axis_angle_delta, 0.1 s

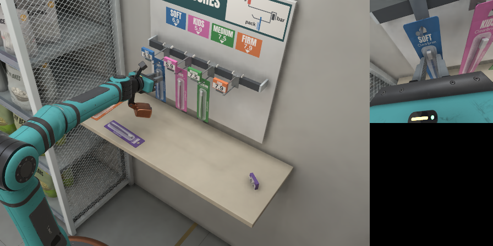R 669 328 248, 91 31 -27, 32 -95 0, 25. Camera -11 -777 1111, 46 60 -65, 82 -58 4

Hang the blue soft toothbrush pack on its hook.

position: 0.2 0.1 -0.1; gripper: 2.2
